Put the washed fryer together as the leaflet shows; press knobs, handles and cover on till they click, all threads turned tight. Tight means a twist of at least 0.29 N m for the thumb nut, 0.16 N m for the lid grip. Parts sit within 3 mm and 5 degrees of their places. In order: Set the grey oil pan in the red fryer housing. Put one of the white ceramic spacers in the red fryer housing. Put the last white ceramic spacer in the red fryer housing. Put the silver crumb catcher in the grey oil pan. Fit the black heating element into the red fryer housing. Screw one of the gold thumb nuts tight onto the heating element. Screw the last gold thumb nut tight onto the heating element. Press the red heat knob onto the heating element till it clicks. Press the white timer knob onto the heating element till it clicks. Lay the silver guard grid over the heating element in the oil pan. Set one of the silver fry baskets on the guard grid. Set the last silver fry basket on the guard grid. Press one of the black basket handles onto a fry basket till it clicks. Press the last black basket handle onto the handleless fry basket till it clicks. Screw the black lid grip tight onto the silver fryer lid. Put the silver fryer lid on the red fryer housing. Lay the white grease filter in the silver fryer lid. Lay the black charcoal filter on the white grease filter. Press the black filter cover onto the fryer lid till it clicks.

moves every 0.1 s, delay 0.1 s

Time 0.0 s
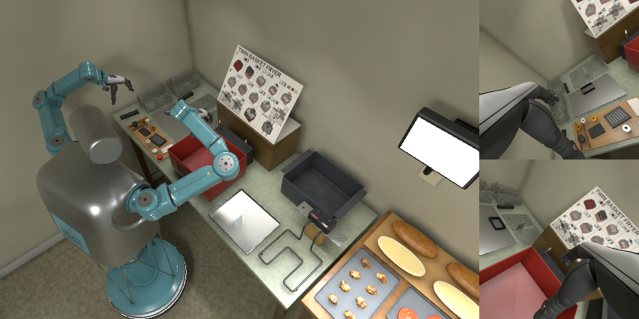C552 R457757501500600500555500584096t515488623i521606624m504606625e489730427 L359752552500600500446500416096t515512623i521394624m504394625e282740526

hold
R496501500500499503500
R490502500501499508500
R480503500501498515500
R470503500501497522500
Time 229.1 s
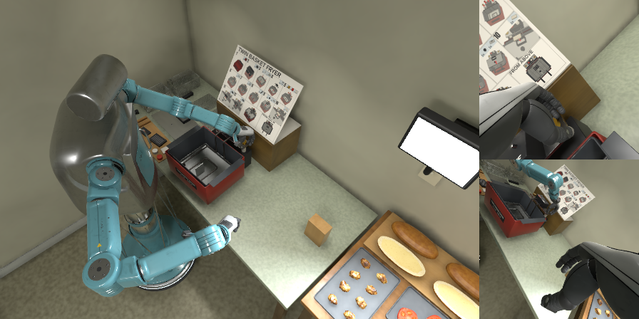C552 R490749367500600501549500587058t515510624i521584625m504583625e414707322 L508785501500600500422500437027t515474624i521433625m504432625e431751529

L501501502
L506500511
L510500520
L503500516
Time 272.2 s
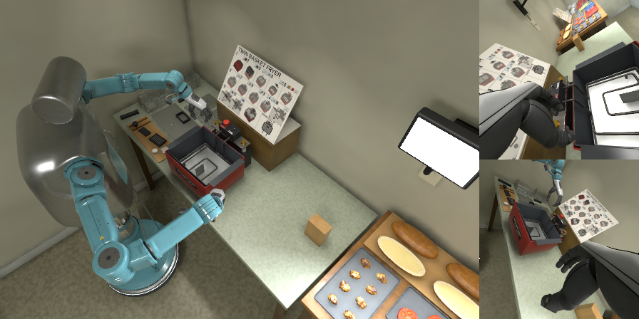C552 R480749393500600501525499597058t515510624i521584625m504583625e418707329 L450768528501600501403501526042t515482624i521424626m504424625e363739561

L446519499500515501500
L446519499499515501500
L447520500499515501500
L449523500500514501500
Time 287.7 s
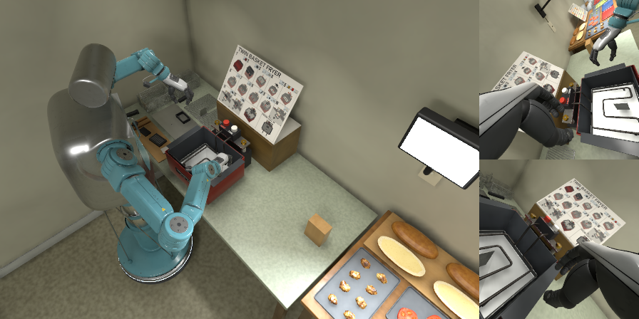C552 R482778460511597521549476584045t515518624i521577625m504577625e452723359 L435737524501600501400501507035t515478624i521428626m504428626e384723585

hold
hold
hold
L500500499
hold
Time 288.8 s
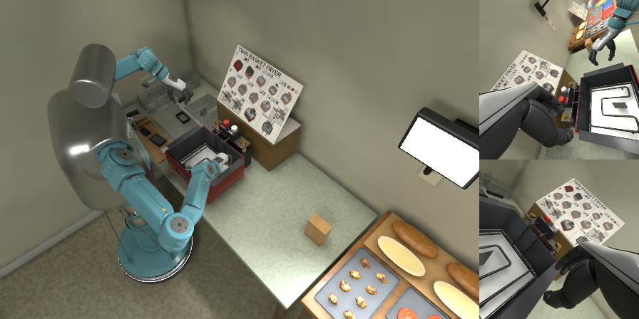C552 R482778460512597521549476584045t515517624i521577625m504577625e452723359 L434737524500600500400500506035t515478624i521428626m504428626e384723585

B478517500
B467526500
B459532500
B454535500
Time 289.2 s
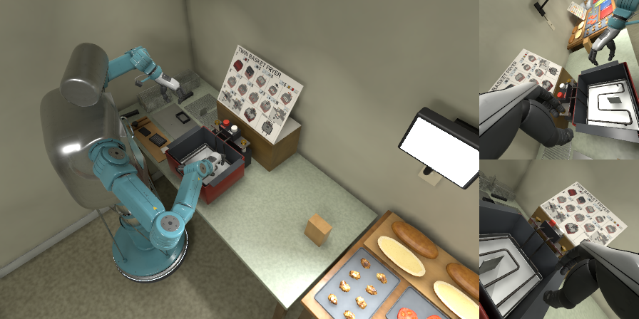C552 R472778462512597521549476584045t515517624i521577625m504577625e442723361 L424737526500600500400500506035t515478624i521428626m504428626e373723587

L500500500 B453536500
B456535500
B462530500
B470523500
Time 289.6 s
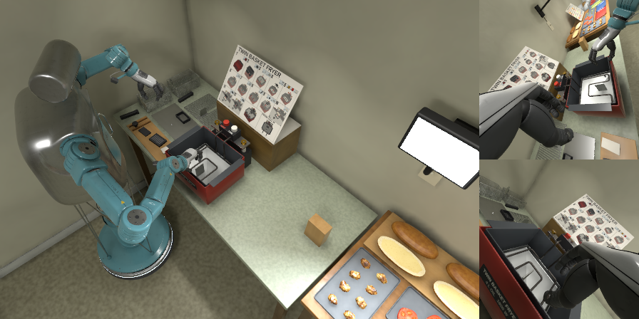C552 R447778467512597521549476584045t515517624i521577625m504577625e417723366 L398737531500600500400500506035t515478624i521428626m504428626e348723592

B480515500
B492507500
hold
hold
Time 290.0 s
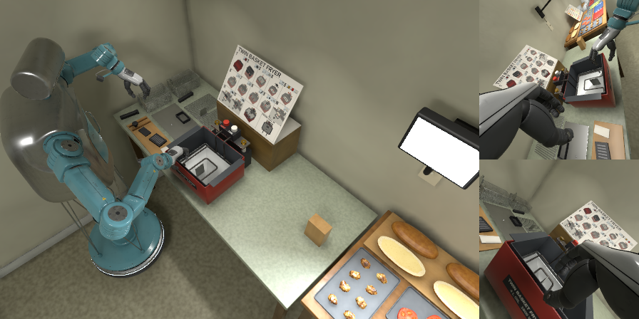C552 R434778469513597521549476584045t515517624i521577625m504577625e405723369 L386737534501600500400501506035t515478624i521428626m504428626e336723595

R501501500
hold
hold
hold
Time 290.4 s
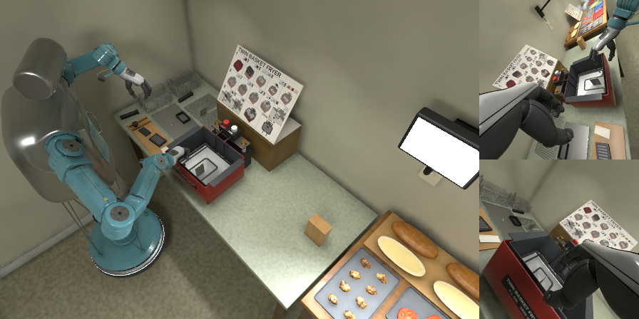C552 R435778469512597521549476584045t515517624i521577625m504577625e405723369 L387737534500600500400500506035t515478624i521428626m504428626e337723595

hold
hold
R502514500
R504527500
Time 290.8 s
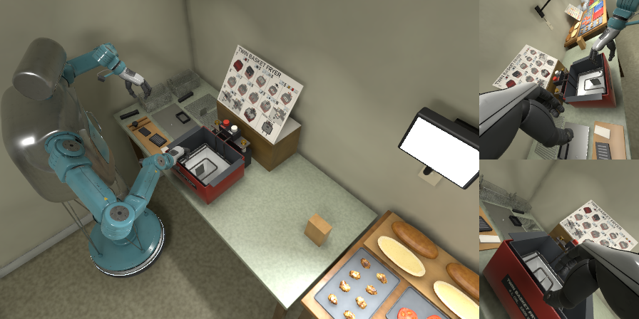C552 R435778469512597521549476584045t515517624i521577625m504577625e405723369 L387737534500600500400500506035t515478624i521428626m504428626e337723595

R502522500
R501508500
hold
hold
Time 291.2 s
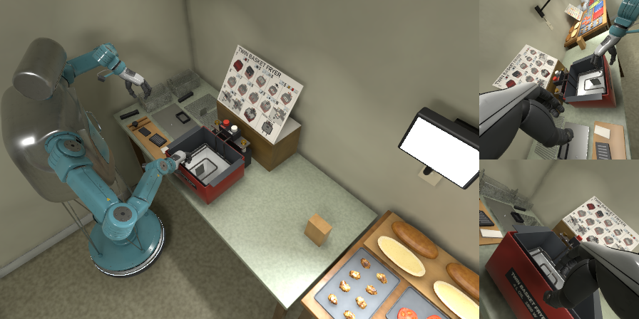C552 R436786469512597521549476584045t515517624i521577625m504577625e405726370 L387737534500600500400500506035t515478624i521428626m504428626e337723595

hold
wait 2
R501499500
hold
hold
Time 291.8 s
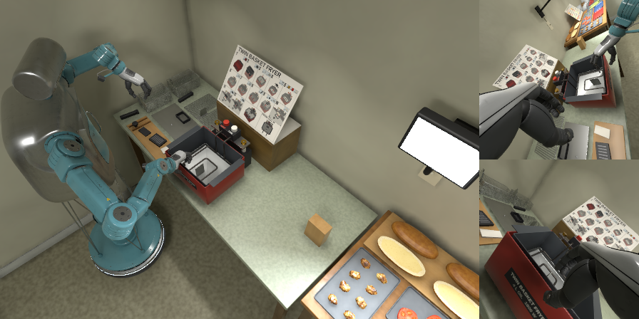C552 R437785470512597521549476584045t515517624i521577625m504577625e405726370 L387737534500600500400500506035t515478624i521428626m504428626e337723595

hold
R499504500
R499508500
R500514500
R500519500
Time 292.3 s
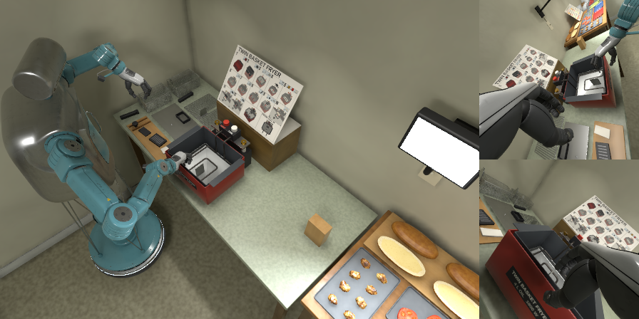C552 R437788469512597521549476584045t515517624i521577625m504577625e405727370 L387737534500600500400500506035t515478624i521428626m504428626e337723595

R499521499
R498517498
R497510497500501500500
R496503497
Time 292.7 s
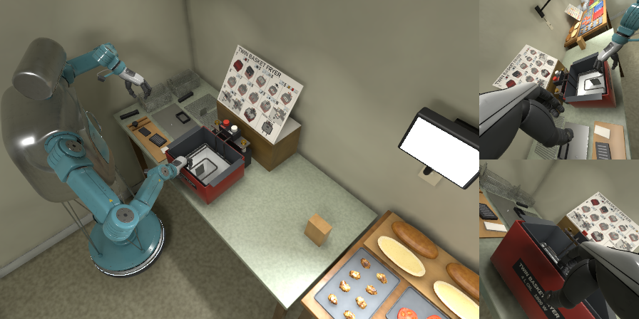C552 R436795469512597521549476584045t515517624i521577625m504577625e405731371 L387737534500600500400500506035t515478624i521428626m504428626e337723595

R497500498
hold
hold
Ri500498500
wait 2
R499500499
Ri501497500
hold
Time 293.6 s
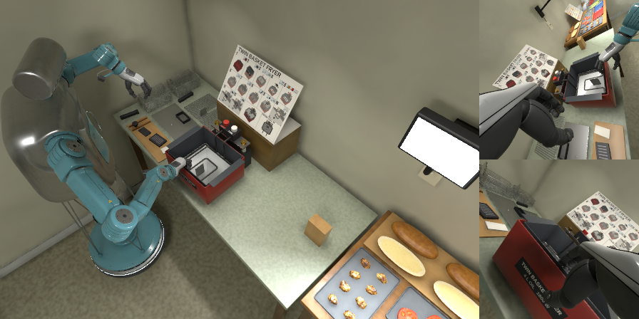C552 R435796468512597521549476584046t515517624i521578625m504577625e404731371 L387737534500600500400500506035t515478624i521428626m504428626e337723595

hold
Ri500496500
R498500499
hold
Ri500495500
hold
Ri500494500
hold
R498501499
R498501498i500494499
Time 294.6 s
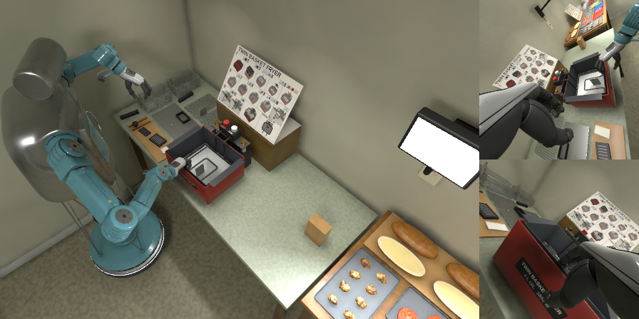C552 R435796468513597521550476583046t515517624i521578626m504577625e404731370 L387737534500600500400500506035t515478624i521428626m504428626e337723595

Ri500493499
hold
hold
hold
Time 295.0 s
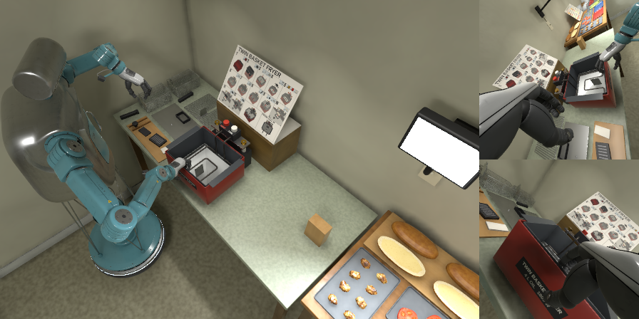C552 R435796468512597521549476583045t515517624i521576626m504577625e404731370 L387737534500600500400500506035t515478624i521428626m504428626e337723595

Ri500496499
hold
Ri500497499
R500500501
R502499502i500498499
R502492502
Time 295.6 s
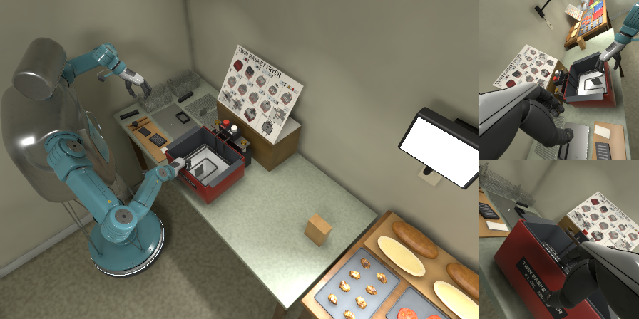C552 R435796468512597521549476584044t515517624i521575625m504577625e404731370 L387737534500600500400500506035t515478624i521428626m504428626e337723595

R502484502
R501477501i500502501
R501476500i500503501
R500484500i500503501
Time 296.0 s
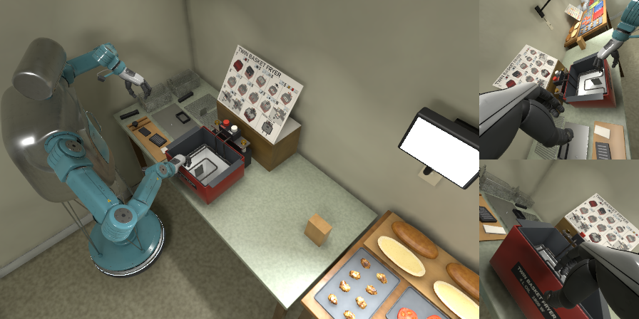C552 R435790469512597521549476584044t515517624i521574624m504577625e404729370 L387737534500600500400500506035t515478624i521428626m504428626e337723595

hold
hold
hold
hold
R505494504501500500500
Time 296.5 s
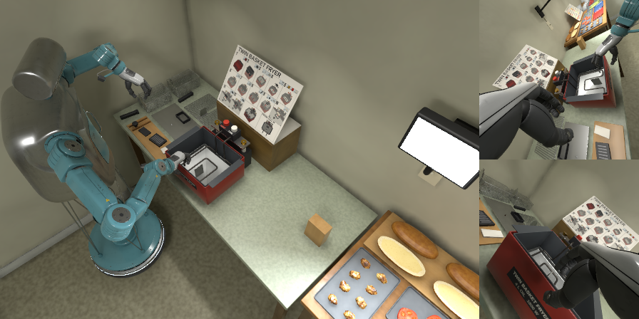C552 R435786469512597521549476584045t515517624i521576625m504577625e405727369 L387737534500600500400500506035t515478624i521428626m504428626e337723595

R511488510502500499500
R522486522505501497500
R531489531507502496500e517510523
R536496537507502495500e519516531
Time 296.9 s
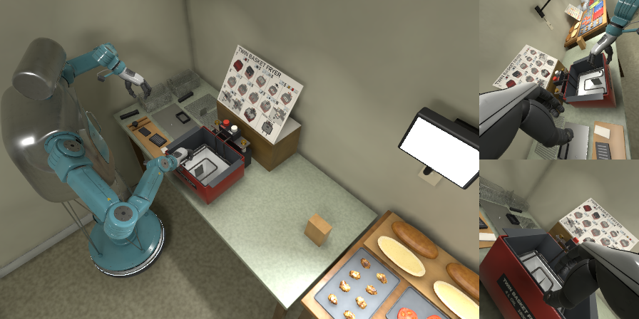C552 R440782473514596524549472582045t515517624i521576625m504577625e407728372 L387737534500600500400500506035t515478624i521428626m504428626e337723595

R538502538508502495500
R537508538508502495500
R537511538508502495500
R536515537508502495500
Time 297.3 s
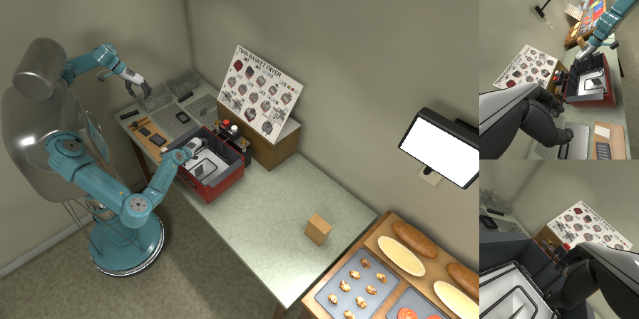C552 R456782489521592534549460577045t515517624i521576625m504577625e414736386 L387737534500600500400500506035t515478624i521428626m504428626e337723595

R533516534507502495500
R520512521504502496500
R507505507502501498500
hold
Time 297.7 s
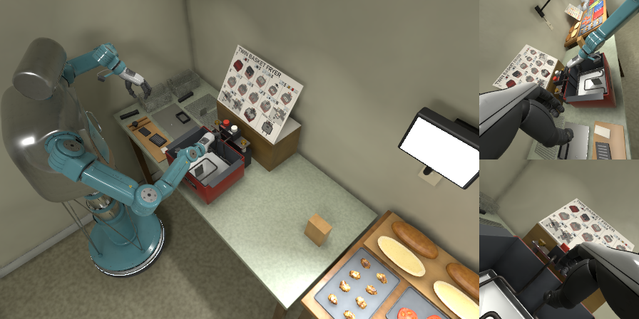C552 R469787503527587541549451572045t515517624i521576625m504577625e417744400 L387737534500600500400500506035t515478624i521428626m504428626e337723595

hold
R500501500
hold
R500502500
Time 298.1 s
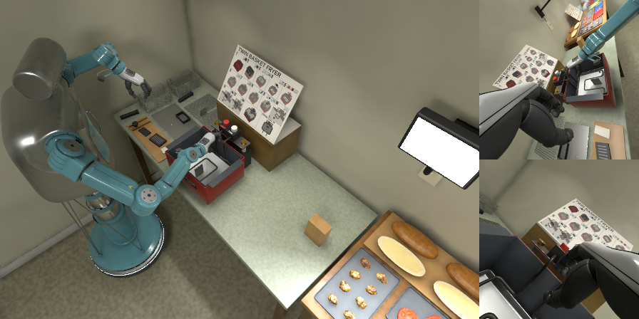C552 R470787503528586542548450572045t515517624i521576625m504577625e416745400 L387737534500600500400500506035t515478624i521428626m504428626e337723595

R500506500
R500513500
R500520500
R500520501500501500500
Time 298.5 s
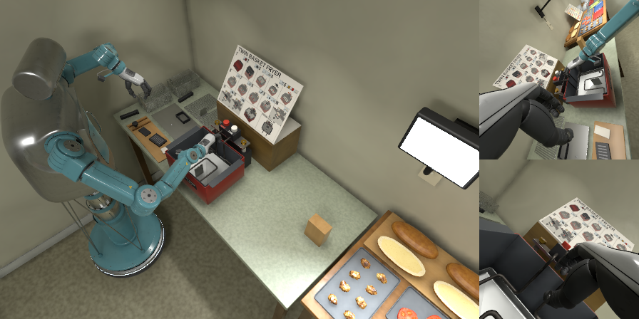C552 R470790503528587542548450572045t515517624i521576625m504577625e415747401 L387737534500600500400500506035t515478624i521428626m504428626e337723595

R502517502
R503511504
R504505504
R503501504
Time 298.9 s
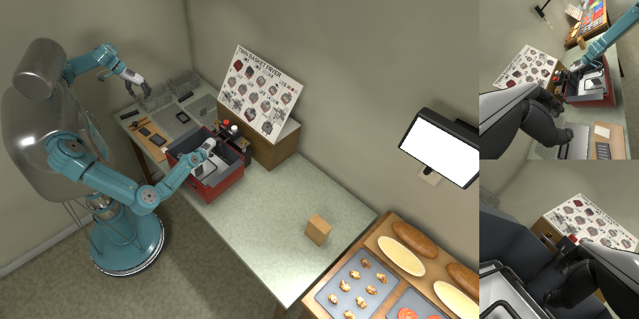C552 R470797504528587541549450571045t515517624i521576625m504577625e414751404 L387737534500600500400500506035t515478624i521428626m504428626e337723595

R502500502
hold
Rm500503501
hold
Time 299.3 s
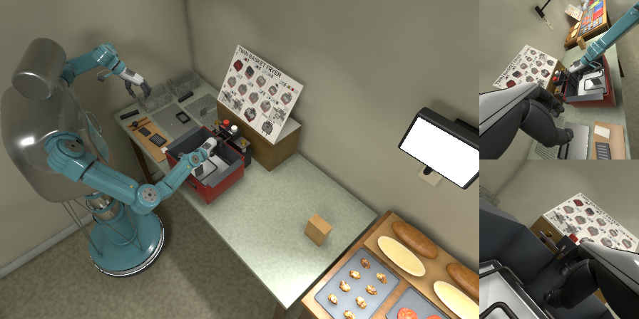C552 R471797505529586542549449571044t515517624i521576625m504575625e414751405 L387737534500600500400500506035t515478624i521428626m504428626e337723595

Rm500504501
hold
R501500501
R502500502
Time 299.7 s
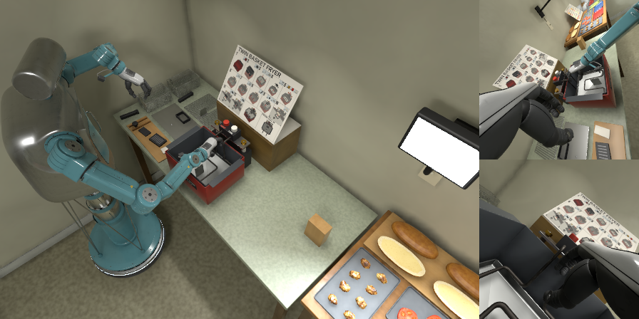C552 R471798505528586542549450571045t515517624i521576625m504576625e414751405 L387737534500600500400500506035t515478624i521428626m504428626e337723595

hold
Rm500503501
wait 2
R499500499
R498499498m500502500
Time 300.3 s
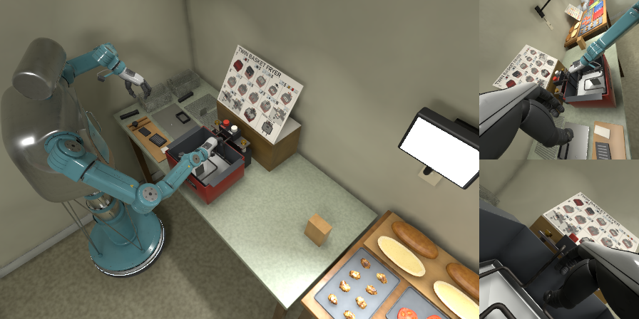C552 R472798505528586542549450571045t515517624i521576625m504578626e414751406 L387737534500600500400500506035t515478624i521428626m504428626e337723595

R497493497m500500499
R497485497m500498499
R498478498
R499476499
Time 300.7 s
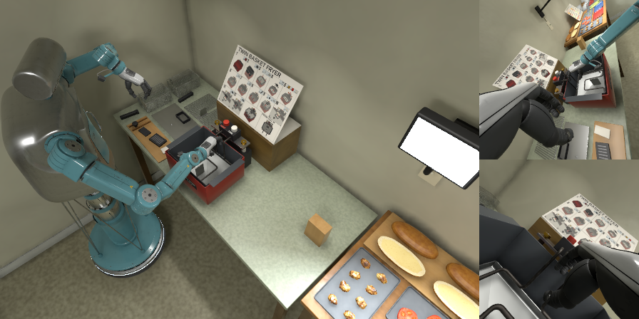C552 R471794504528586541549450571046t515517624i521576625m504578625e414749404 L387737534500600500400500506035t515478624i521428626m504428626e337723595

R500484500
R500494500
hold
hold
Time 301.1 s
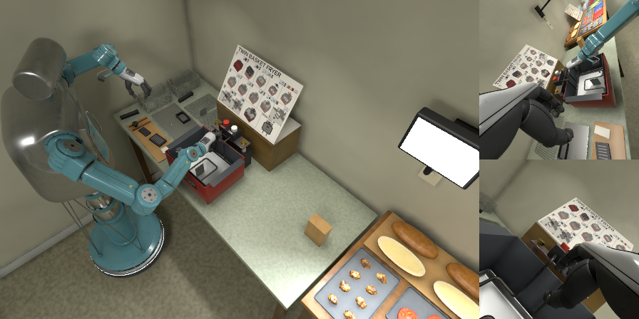C552 R470788504528587541549450571045t515517624i521576625m504577625e416746402 L387737534500600500400500506035t515478624i521428626m504428626e337723595

R499493495499499501500 L500503502500496500500t500499501i500503500m500502500
R498485490497498502500e509476488 L500507505499492500500t500497500i500504499m500502499e495496503
R495472482495496502500 L501513508498485500500t501486497i500511497m500506498e492495506
R492464474494495503500 L501518512498479500500t500497499i500503499m500502499e492495506
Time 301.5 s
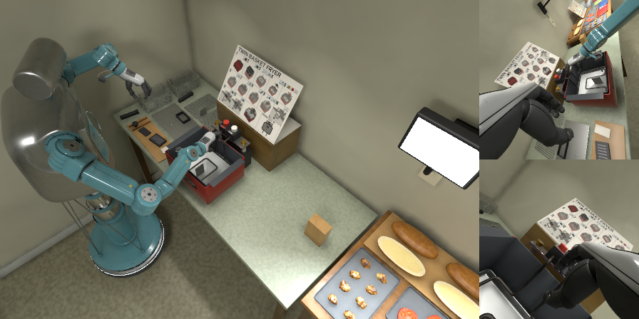C552 R470785502527588540549452573045t515517624i521576625m504577625e418741399 L387738535500600500400500501032t515477625i521430626m504430625e336722595

R491460469493494505500 L501522513497476500500t500502501i500498501m500500501e494497503
R490460466492494506500 L501523513497475499500m500498501e496498502
R489464462490493506500 L502525514498475499500e498497502
R487470458489492506500 L502527514498474499500t500501500e500497501
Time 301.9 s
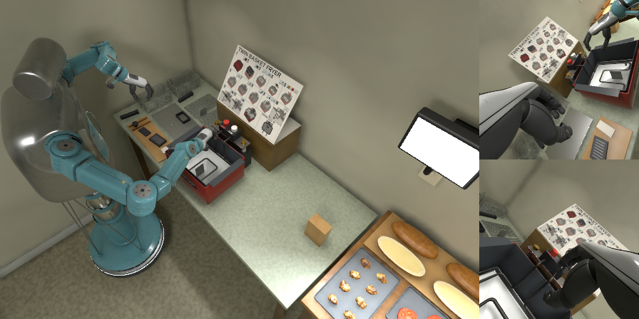C552 R466769489519592533545462581045t515517624i521576625m504577625e420721388 L388747540501600496405500468028t515475624i521432625m504431625e333721597

R486474456488491505500 L501531514498474498500e501502498
R485477455488490505500 L501534513498474498500e502507498
R484479455488490505500 L501537513498475498500e503514496
R485479455488490505500 L501539513498475498500e504515495
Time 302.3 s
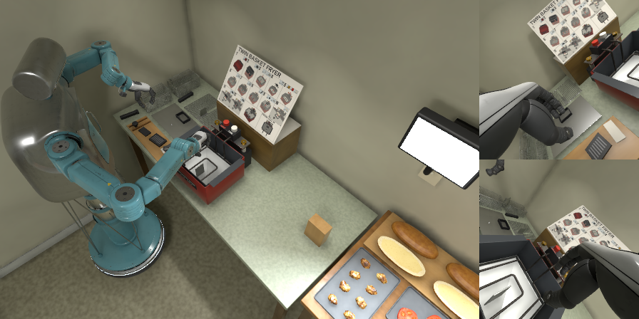C552 R460758471509598519537479590045t515517624i521576625m504577625e414709376 L389760546505600494424500435030t515476624i521431626m504431625e333722597

R485482454487491505500 L501539513498475498500e505514493
R486485457487491504500 L501536512499476498500e505515493
R491491472492494503500 L501522507500485498500
L500508502500495499500
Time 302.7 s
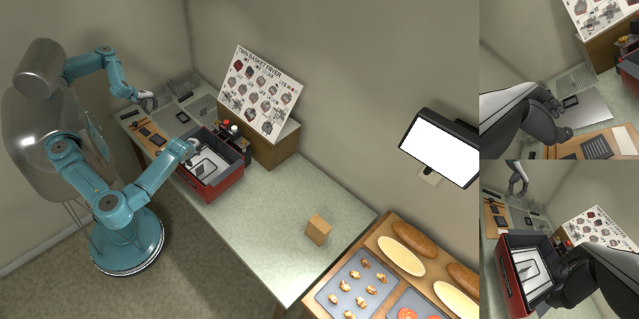C552 R453750451501600503525497597045t515517624i521576625m504577625e407706368 L389776551510599494452500412030t515476624i521431626m504431625e335728594

hold
R501500500499500500500
R500500500
hold
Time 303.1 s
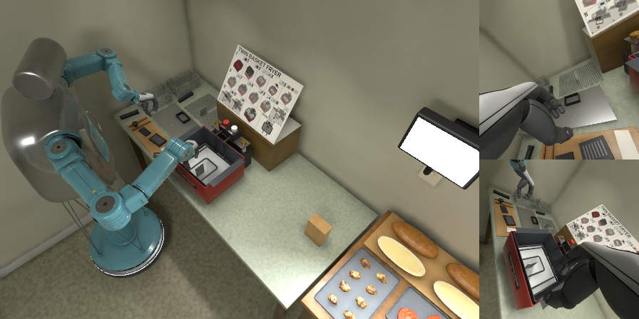C552 R452749448500600500523500597045t515517624i521576625m504577625e406706368 L389778552512599495456500410030t515476624i521431626m504431625e335729594

hold
hold
R501500500 L501500501
hold
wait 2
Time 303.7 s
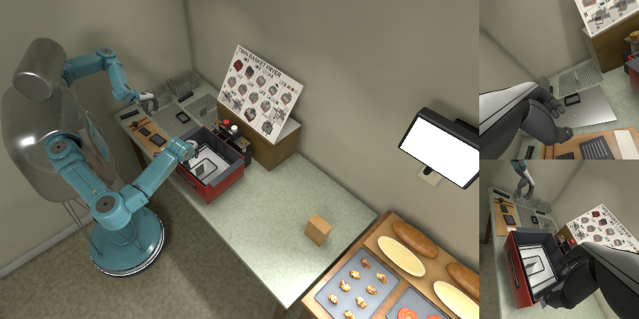C552 R452749448500600500523500597045t515517624i521576625m504577625e406706368 L390778552511599495456500410030t515476624i521431626m504431625e335729594

B503498500
B511491500
B522482500
B533474500
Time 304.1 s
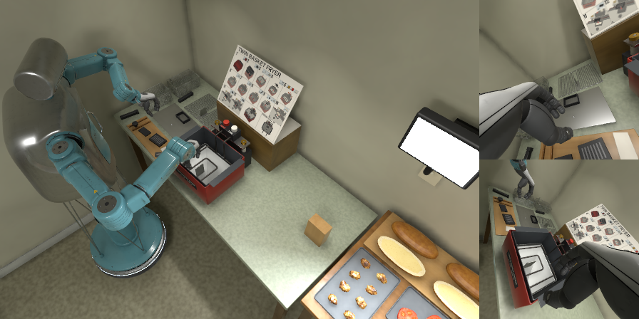C552 R455749448500600500523500597045t515517624i521576625m504577625e409706367 L393778551512599495456500410030t515476624i521431626m504431625e338729593

B541468500
B545464500
B545464500
B543466500
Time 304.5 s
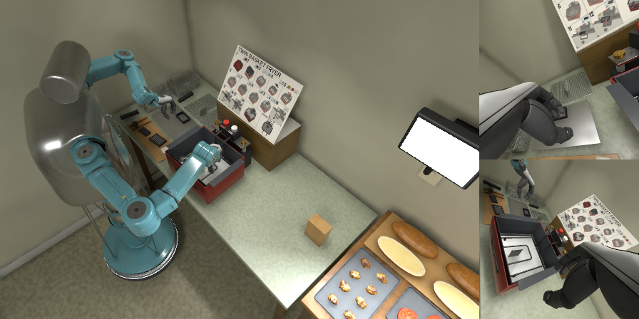C552 R478749443500600500523500597045t515517624i521576625m504577625e429706363 L416778546511599495456500410030t515476624i521431626m504431625e358729589

B538470500
B529477500
B518486500
B507494500
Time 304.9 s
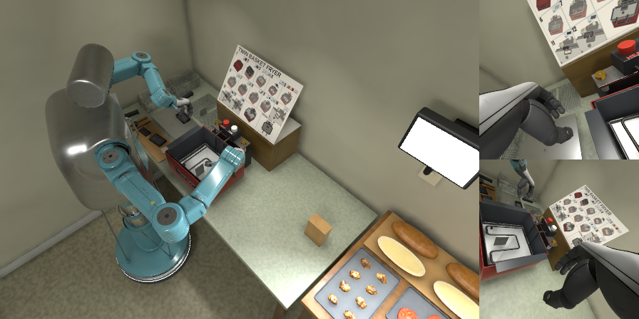C552 R498750439500600500523500597045t515517624i521576625m504577625e450706358 L436778542511599495456500410030t515476624i521431626m504431625e379729584

hold
R498499501
hold
hold
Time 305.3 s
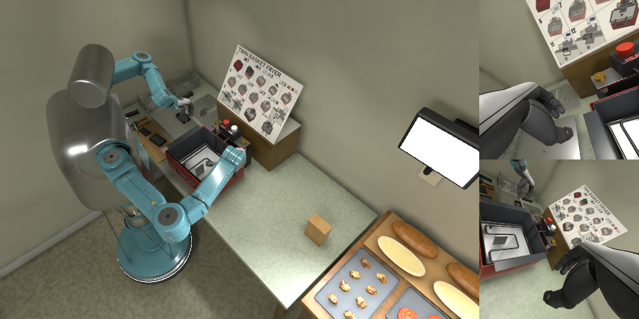C552 R498749439500600500523500597045t515517624i521576625m504577625e453706358 L436778542512599495456500410030t515476624i521431626m504431625e382729584

hold
L500500500
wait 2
L497501509500495500500
L494502520500490499500
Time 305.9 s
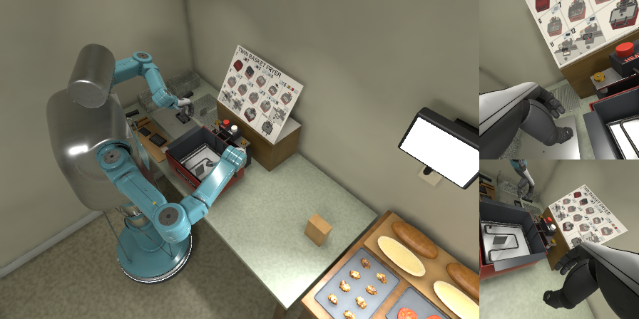C552 R498749439500600500523500597045t515517624i521576625m504577625e453706358 L436778542511599495456500410030t515476624i521431626m504431625e382729584

L489506534499483498500
L486510545499477497500
L485516550499474497500e470501511
L487520551500474497500e475500508
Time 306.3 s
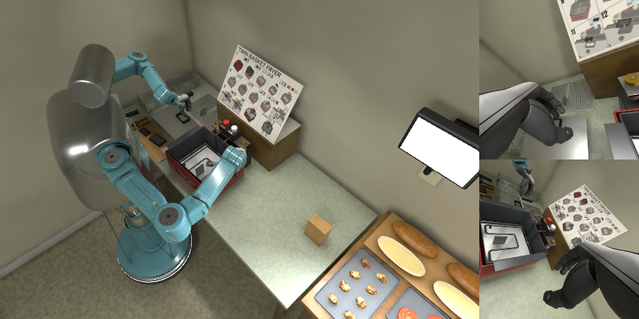C552 R498749439500600500523500597045t515517624i521576625m504577625e453706358 L432780555515599497478500402030t515476624i521431626m504431625e373730588

L490522551500474497500
L495522550501475497500
L505523549501475497500
L516523546501474497500
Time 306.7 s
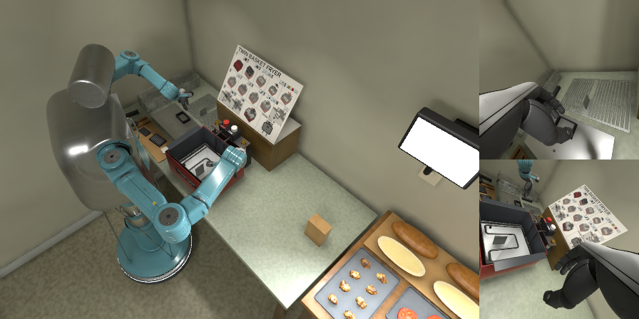C552 R498749439500600500523500597045t515517624i521576625m504577625e453706358 L428789577519598503516500401030t515476624i521431626m504431625e364731590

L526524542501474497500
L532526537502475498500e537512482
L534528531502478498500e543512476
L533528525502481498500e544513471
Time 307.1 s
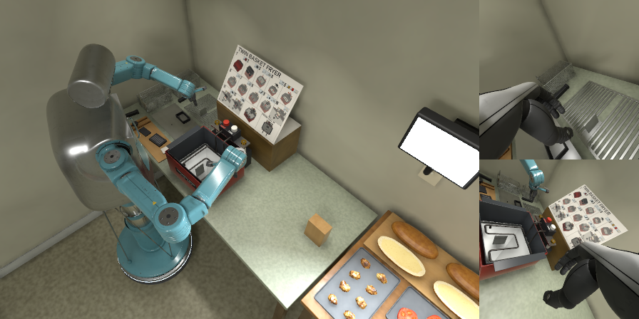C552 R498749439500600500523500597045t515517624i521576625m504577625e453706358 L438800596520597512551500414030t515476624i521431626m504431625e373736585

L521520514502488498500
L509508504
hold
hold
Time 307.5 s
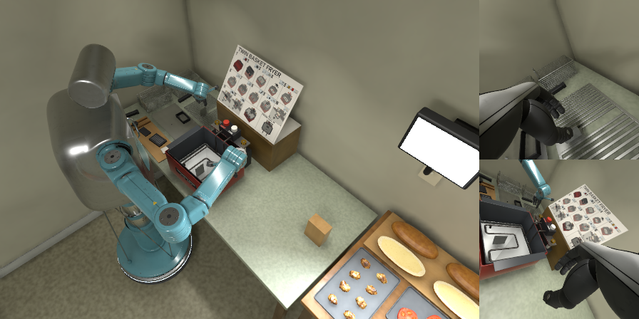C552 R499749439500600500523500597045t515517624i521576625m504577625e453706358 L447808603519597517567500425030t515476624i521431626m504431625e385740577

hold
hold
L501505498
L502511497499500500500
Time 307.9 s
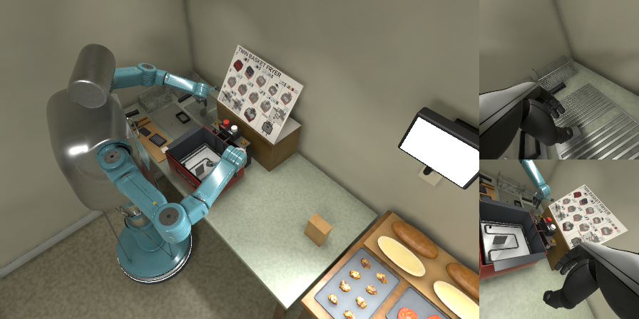C552 R499749439500600500523500597045t515517624i521576625m504577625e453706358 L447808603520596518566500425030t515476624i521431626m504431625e385740577

L503520497
L503526498
L501527499
L500521499
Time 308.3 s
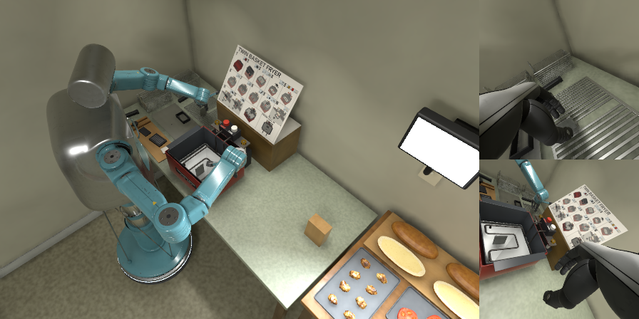C552 R499749439500600500523500597045t515517624i521576625m504577625e453706358 L448817602519597516566500425030t515476624i521431626m504431625e388744573

L500512500
L500504500
hold
hold
hold
